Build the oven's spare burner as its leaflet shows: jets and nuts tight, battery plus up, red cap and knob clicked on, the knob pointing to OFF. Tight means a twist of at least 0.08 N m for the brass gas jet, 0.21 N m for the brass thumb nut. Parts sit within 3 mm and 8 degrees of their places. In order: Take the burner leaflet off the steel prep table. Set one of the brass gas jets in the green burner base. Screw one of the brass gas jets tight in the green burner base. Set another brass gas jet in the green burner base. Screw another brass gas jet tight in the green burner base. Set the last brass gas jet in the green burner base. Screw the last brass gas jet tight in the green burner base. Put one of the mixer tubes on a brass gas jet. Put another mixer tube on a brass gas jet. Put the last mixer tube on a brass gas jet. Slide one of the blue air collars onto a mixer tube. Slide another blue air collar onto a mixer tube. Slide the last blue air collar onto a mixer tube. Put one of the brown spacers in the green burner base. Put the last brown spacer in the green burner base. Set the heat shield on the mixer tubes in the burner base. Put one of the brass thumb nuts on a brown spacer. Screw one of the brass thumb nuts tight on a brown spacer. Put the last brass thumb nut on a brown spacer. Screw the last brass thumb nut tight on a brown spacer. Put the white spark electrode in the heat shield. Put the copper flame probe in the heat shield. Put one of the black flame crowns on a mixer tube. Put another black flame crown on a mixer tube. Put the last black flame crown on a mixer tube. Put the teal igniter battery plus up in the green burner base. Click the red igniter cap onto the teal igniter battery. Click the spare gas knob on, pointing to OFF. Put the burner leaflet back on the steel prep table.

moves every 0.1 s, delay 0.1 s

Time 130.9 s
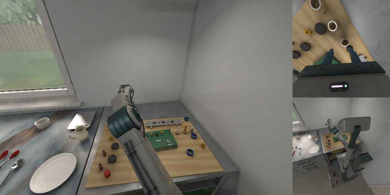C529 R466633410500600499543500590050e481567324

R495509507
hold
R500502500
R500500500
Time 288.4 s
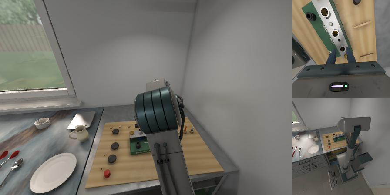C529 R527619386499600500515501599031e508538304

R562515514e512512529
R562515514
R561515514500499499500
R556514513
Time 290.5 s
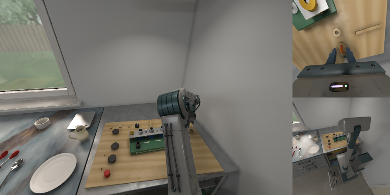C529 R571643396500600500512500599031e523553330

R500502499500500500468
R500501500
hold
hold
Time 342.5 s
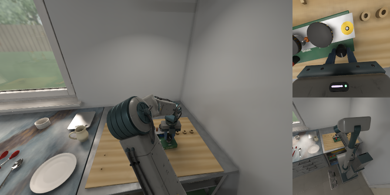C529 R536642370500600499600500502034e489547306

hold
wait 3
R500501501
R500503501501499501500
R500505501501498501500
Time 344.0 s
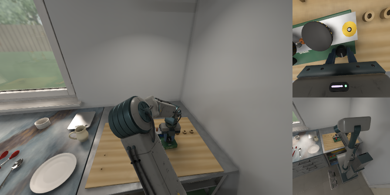C529 R536646371499600500600501504034e489548308

R500506500
R500508500
R500509500
R500509500
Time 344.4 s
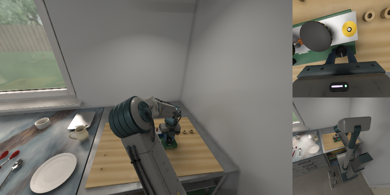C529 R536646371499600501600501504034e489548308

R500510500
R500501501
hold
hold
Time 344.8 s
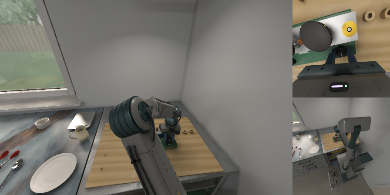C529 R536646371499600500600501504034e489548308

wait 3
R500500500
R500499500
R500498500
hold
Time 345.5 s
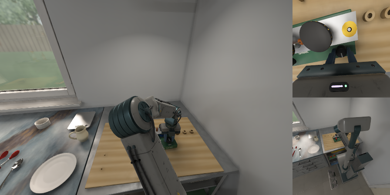C529 R536646371500600500600500504034e489548308

hold
R500499500
R500500500500500500513
hold
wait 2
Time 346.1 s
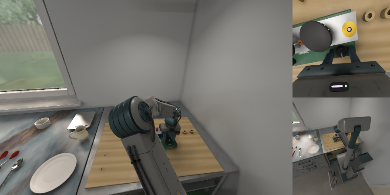C529 R536646371500600500600500504047e489548308

R500499500
R500493500
R500483500
R500466500
R500452500
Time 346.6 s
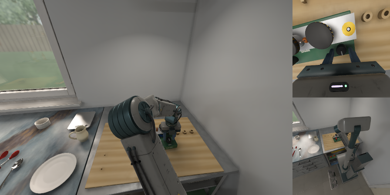C529 R536640371500600500600500504047e490546304

R499448499500499500500
R498453498499495500500
R495463496498479499500
R494472495498462499540
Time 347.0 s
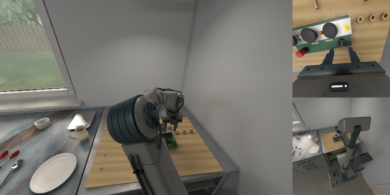C529 R535621370500600500599500515047e494540295

R493479493498451499540
R492483492497449499540
R491486492497450498523
R490487492498450498500
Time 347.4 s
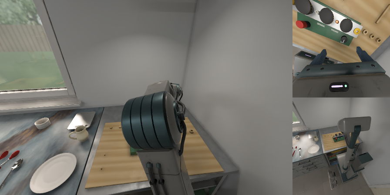C529 R532613367503600497566500575110e505533287

R490488492499450497500
R490489492499450497500
R490490492499450497500
R490490492500450497500
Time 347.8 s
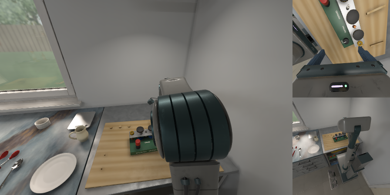C529 R528609364508600500502500600110e518528279

R490490492500451497500
R490490492501451498500
R489490493501451498500
R488490492502450498500e549502490
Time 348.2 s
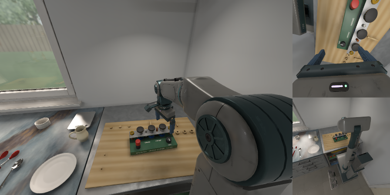C529 R524605361509599508437499578110e536527272

R487489492502450498500e550505494
R485488491502450498500e550508497
R485487490502451499500e547510499
R484486488503454499500e544512502
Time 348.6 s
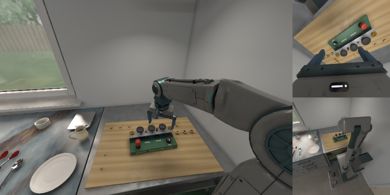C529 R518600357503599515402500518110e556530271

R487489490502464500500
R490492493501476500500
R494496496500489500500
hold
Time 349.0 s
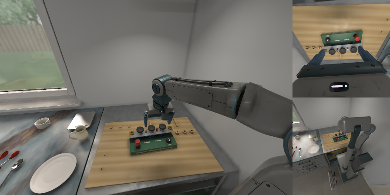C529 R514597354497598517402500481110e565533271

R500500499500500500500
hold
hold
B496500500
B483500500
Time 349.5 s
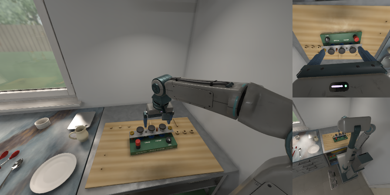C529 R514597354497598517402500481110e565533271

B466500500
B454500501
B453500501
R500500501 B462500501
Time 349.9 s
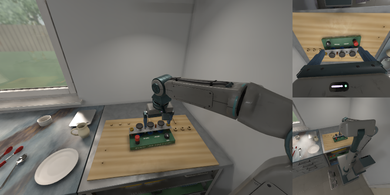C529 R514597354497598517402500481110e566533270

B479500501
hold
hold
hold
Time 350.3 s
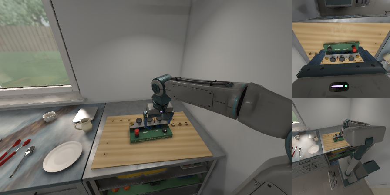C529 R514597354497598518402500481110e565533271

hold
hold
hold
R500506494499500500500 B500500500
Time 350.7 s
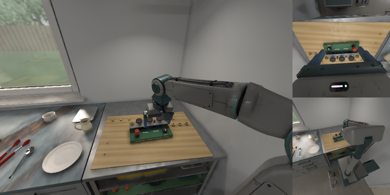C529 R514597354497598517402500481110e565533271

R500514487498501500500
R500527475495503499500
R499538465491505498500e504501495
R499547463489505498500e500500499
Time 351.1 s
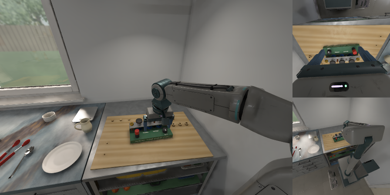C529 R514604347498599513401500483110e567533270

R500552468490505499500e493497503
R500554478493504499500e484494506
R499554487496502500500e477493510
R500554495498501500500e467492514
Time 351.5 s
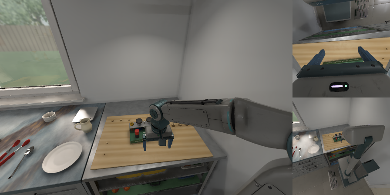C529 R513625336500600501401500490110e561531272

R500553499e457491516
R500543500e453491514
R500532500e462495512
R501525501e485500517
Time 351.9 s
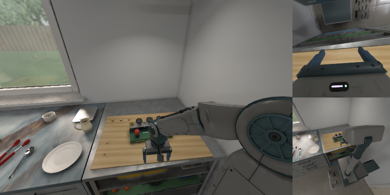C529 R513645335500600500400500490110e544528278

R501525501e508506526
R500527502e519510533
R500526502e516511533
R499518507
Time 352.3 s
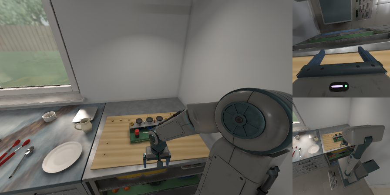C529 R513655335500600500400500490110e548531290

R500508511
R501502514
R501500516
R501499520
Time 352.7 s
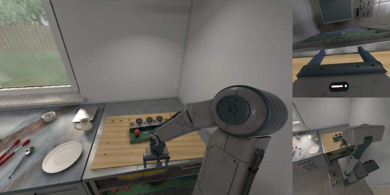C529 R514659339500600499400500490110e551534296

R501500530
R501500540502499501500
R501499542
R500499544
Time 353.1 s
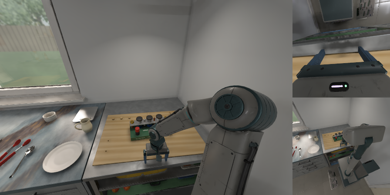C529 R514659348500600498401500489110e556538305

R500499544
R500499543503500501500e504513521
R501499543e503513520
R501499543502500501500
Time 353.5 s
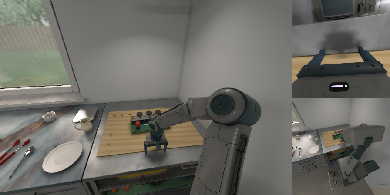C529 R515659363501600498401500488110e558544314

R501499544502500501500e510519523
R501499543e513522523
R501499543503500501500
R501499543
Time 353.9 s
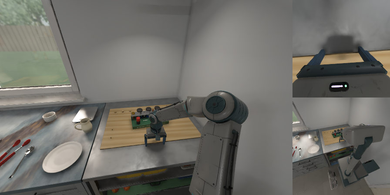C529 R515659375501600498401501486110e561550321

R501499544502500501500e507523522
R501499543e509526522
R501499543e505524521
R501499542503501501500
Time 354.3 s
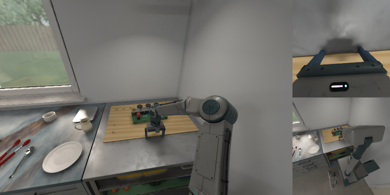C529 R516659391501600498401500485110e564562332

R501499539
R501499531
R501499522
R501499514
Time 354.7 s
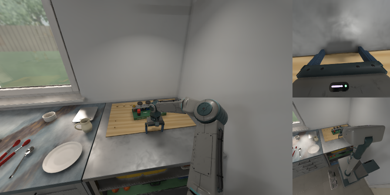C529 R516659402501600498401500484110e562568337

hold
hold
R502498500
R502495493502501501500
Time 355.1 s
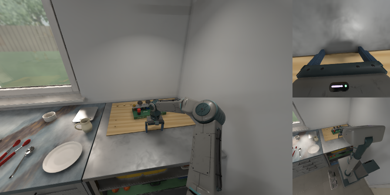C529 R516659404501600499401500484110e562568337

R501483485501499501500
R498469479501497500460
R495453475500494500460
R493444472500492500460
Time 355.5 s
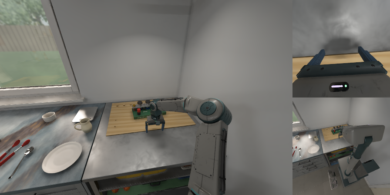C529 R516651397500600500402500481089e564559329

R493441471500491500486
R494445472500491500500e496471466
R495454477499492500500
R496464482499494500500
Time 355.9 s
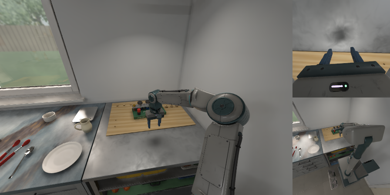C529 R513631387500600501404500471060e564550318

R497475488
R498485492
R499493496
R500498499
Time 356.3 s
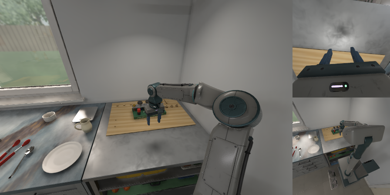C529 R512619381500600500406500466060e563544311

hold
hold
hold
R499499500500499500500
R497496499501498500500
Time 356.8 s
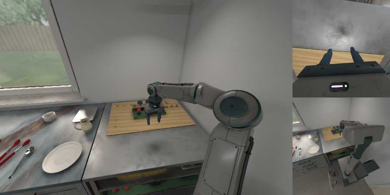C529 R512619381500600500406500466060e563544311

R492489498502496501500
R485481495504494503500
R478473492505492504500e493488483
R472466488507489504500e489485478
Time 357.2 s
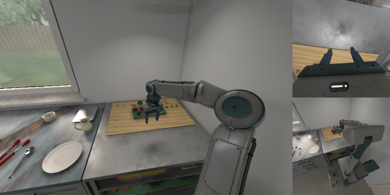C529 R506612380496600505409499459060e561542307

R464461484508485505500e486483474
R457458479510482505500e484483471
R451456473511480504500e481482468
R444457465511478503500e476482466
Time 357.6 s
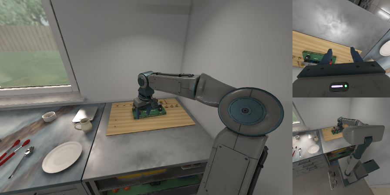C529 R493597373489598514419499441060e557536299

R437462458511475502500e471482464
R431470451511472500500e466484463
R426479444510470498500e461487464
R424490439509469496500e458491466
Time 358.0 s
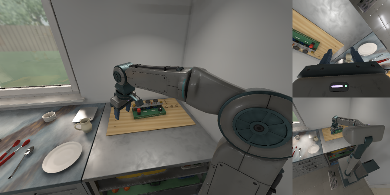C529 R467583356480595524445510417060e545529284

R425502434507467494500e456494469
R429513430506466492500e456498472
R435522426505465490500
R442529423504464488500
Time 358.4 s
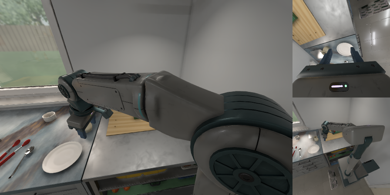C529 R434586325479595523496523403060e523527269

R450533421502464487500e461505482
R459537421501464487500e463506486
R469540424499465487500e466507489
R476542424498466487500e467509489
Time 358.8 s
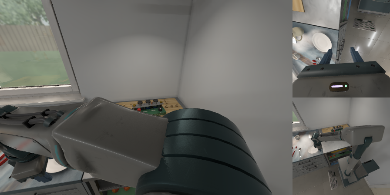C529 R416601293487598516548521415060e508529262

R483542427497468487500e468510491
R489540431495470488500e471510492
R495537436494472489500e474510494
R500534442494475490500e476510495
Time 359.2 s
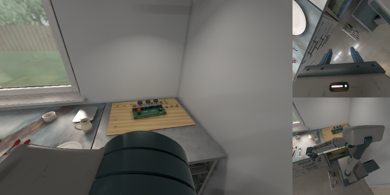C529 R411617265499600508581505442060e496534259

R503530449494477491500e479510497
R505525454493480493500e482509498
R506521461493483494500e485508499
R506516468495487495500e487506499
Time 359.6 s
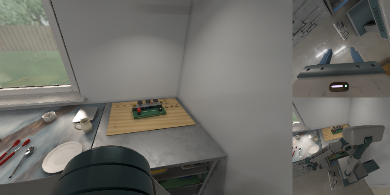C529 R412628246509600500594491468060e488537258

R505512476496490496500e490505500
R504508484497493497500
R503504491498496499500
hold
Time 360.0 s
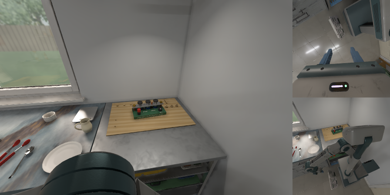C529 R414632239514599498597486479060e485539257

hold
hold
R500508500499500497500
R501518500498499494500
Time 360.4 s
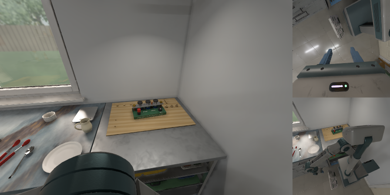C529 R414632239513599497597486479060e485539257

R500536501498498493500
R500551501499497494500
R500568501499496494500
R500580501499494494500
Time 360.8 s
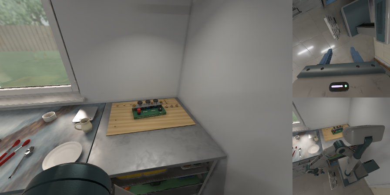C529 R414648239523597496596477483060e476544258

R499587502499493494500e453546495
R499588502499492494500e453553493
R499588501500491494500e455559493
R499588502500491494500e458565494
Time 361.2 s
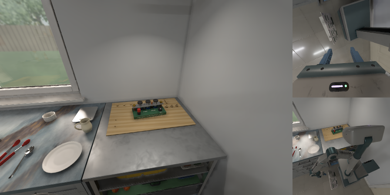C529 R414687240533594498594467495060e453568256

R499588502500492495500e463571493
R499587502500492495500e469575493
R498585501500492495500e475579493
R498581502500493494500e482582493
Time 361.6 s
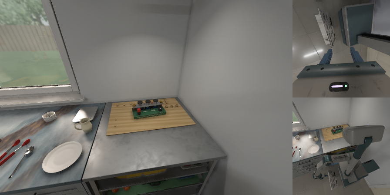C529 R413722240542591502591458505060e440599253

R499572502500494494500
R500562502501496495500
R499549501501497496500
R499539501501498497500
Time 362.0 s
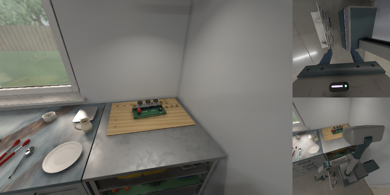C529 R413749241549587506586451511060e437629251

R499526500500498499500
R499516500
R499507500
hold
